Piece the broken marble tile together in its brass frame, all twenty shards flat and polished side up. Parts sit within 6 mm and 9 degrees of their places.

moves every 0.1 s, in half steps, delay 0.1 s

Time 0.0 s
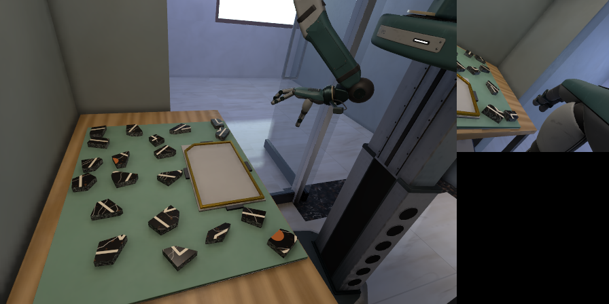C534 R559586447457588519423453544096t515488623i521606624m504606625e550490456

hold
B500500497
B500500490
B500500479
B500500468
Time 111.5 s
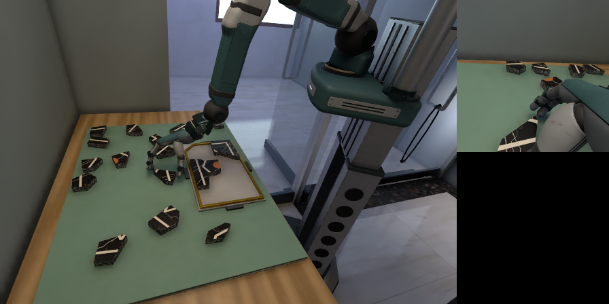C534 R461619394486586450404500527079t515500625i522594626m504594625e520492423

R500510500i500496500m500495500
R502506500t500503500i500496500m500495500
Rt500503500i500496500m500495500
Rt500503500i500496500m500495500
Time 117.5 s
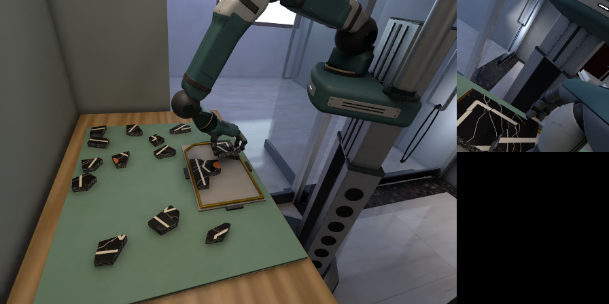C534 R509612419512597520597484519058t514506624i521574626m504583626e522492418

R500504502500500500500
R501508502498498500500
R501512502
R502514500
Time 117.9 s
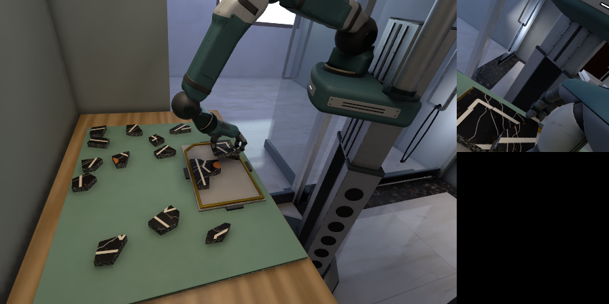C534 R509613419512597519597484520058t514506624i521574626m504583626e522493418

R502514500t502510500m502495499
R500514500
R500514502
R500514502
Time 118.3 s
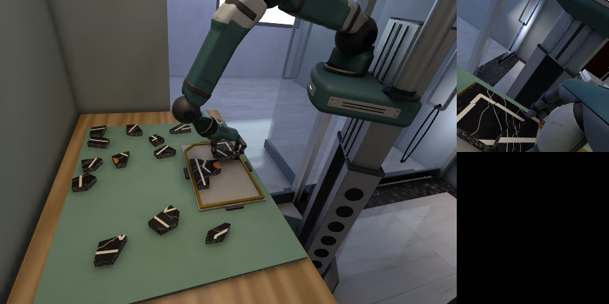C534 R509617420512597519597484520058t515506625i521574626m504583626e521496418

R500508502
R500502502498500500500
R500500502
R498502501t501508500i499496499m501497499
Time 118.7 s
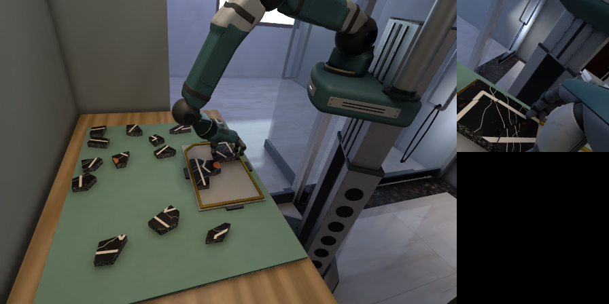C534 R509618420512597519597484520058t515506625i521574626m504583626e520497418

Rt500503500i500499500m500499500
Rt500499500i500501500m500501500
Rt500496500i500503500m500503500
Rt500494500i500505500m501505500
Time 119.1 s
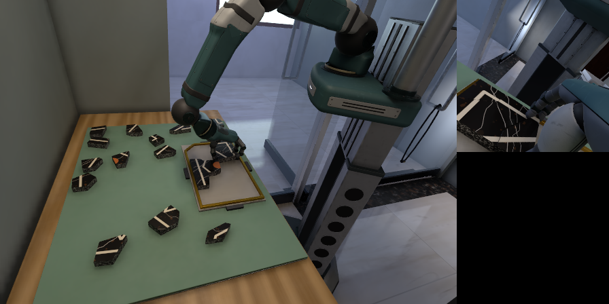C534 R509618420512597519597484520060t515505624i521575626m503585626e520498419

Rt500494500i500516500m501505500
Rt500499500i499517499m501504500
Rt500504500i500511499m500501500
Ri500502500m500499500
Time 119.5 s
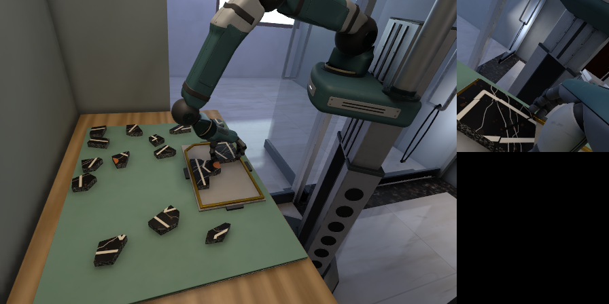C534 R509619420512598519597484520075t515501625i521592625m504590626e520498419

Ri500497500
hold
hold
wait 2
R503498503
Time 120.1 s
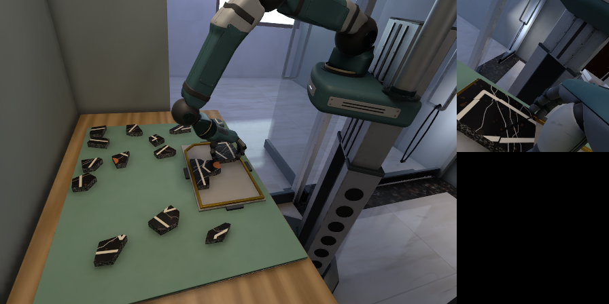C534 R509619420512598518597484520070t515504625i521589625m504589626e520498419

R505496505
R503494505
R500492502
R500478500
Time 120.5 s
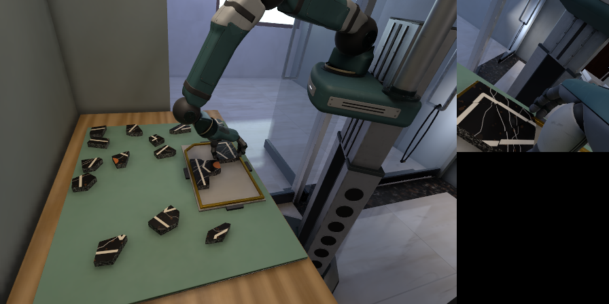C534 R510618421512598518597484520070t515504625i521589625m504589626e520497419

R500468500
R500476500
hold
hold
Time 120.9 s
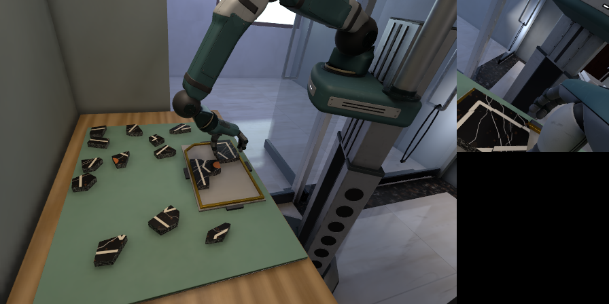C534 R509613421512598518597484520070t515504625i521589625m504589626e521492419

hold
Ri500501501m500499500
Rt500497500i498505501m500487496
Rt500490500i496511500m500465480
Rt500486499i495514498m501459462
